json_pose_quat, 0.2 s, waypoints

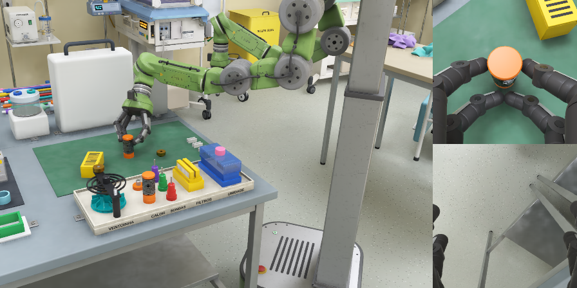R 443 -195 67, 0 0 -100, 1 100 0, 126, tips 18 -74 147, 18 74 147, -18 74 147, -18 -74 147. L 545 363 47, -6 65 -76, 100 9 -1, 30, tips 18 23 147, 18 -24 147, -18 -8 142, -18 7 142. Base. Camera -113 1493 650, 28 -86 -43, -94 -33 3
{"right": {"position": [0.443, -0.195, 0.067], "rotation": [0.002, -0.004, -1.000, 0.000], "gripper": 0.126, "thumb": [0.018, -0.074, 0.147], "index": [0.018, 0.074, 0.147], "middle": [-0.018, 0.074, 0.147], "ring": [-0.018, -0.074, 0.147]}, "left": {"position": [0.545, 0.363, 0.047], "rotation": [0.257, -0.634, -0.692, -0.231], "gripper": 0.030, "thumb": [0.018, 0.023, 0.147], "index": [0.018, -0.024, 0.147], "middle": [-0.018, -0.008, 0.142], "ring": [-0.018, 0.007, 0.142]}, "base": [0.000, 0.000, 0.000]}

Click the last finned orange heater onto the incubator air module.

{"right": {"position": [0.443, -0.195, 0.068], "rotation": [0.003, -0.004, -1.000, 0.000]}, "left": {"position": [0.545, 0.364, 0.047], "gripper": 0.041, "thumb": [0.018, 0.031, 0.147], "index": [0.018, -0.032, 0.147], "middle": [-0.018, -0.023, 0.145], "ring": [-0.018, 0.022, 0.145]}}
